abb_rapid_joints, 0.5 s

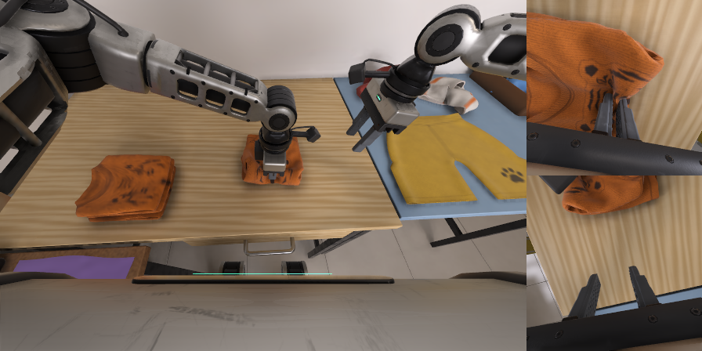R joints 99 60 -101 112 99 -78 -40, 407 -223 918, 0 17 -98, 100 1 0, 43. L joints 94 7 -113 97 91 -68 -3, 371 -26 820, 0 0 -100, -100 5 0, 7. Torso joints 371. Base. Head 0 58. Camera 108 0 1229, 53 0 -85, 0 -100 0
T_ROB_R: MoveAbsJ [98.8,60.3,-100.9,112.4,99.1,-77.6,-40.1], vmax, fine, tool0;
T_ROB_R: g_MoveTo 43.1;
T_ROB_L: MoveAbsJ [94.2,6.9,-112.7,97.3,91.2,-67.6,-3.2], vmax, fine, tool0;
T_ROB_L: g_MoveTo 7.1;
Set_torso [371.0];
Set_base [0.0,0.0,0.0];
Set_head [0.0,58.1];

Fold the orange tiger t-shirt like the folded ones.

T_ROB_L: MoveAbsJ [96.8,8.1,-109.5,95.8,94.8,-71.2,-6.7], vmax, fine, tool0;
T_ROB_L: g_MoveTo 7.6;
Set_base [0.2,0.0,0.0];
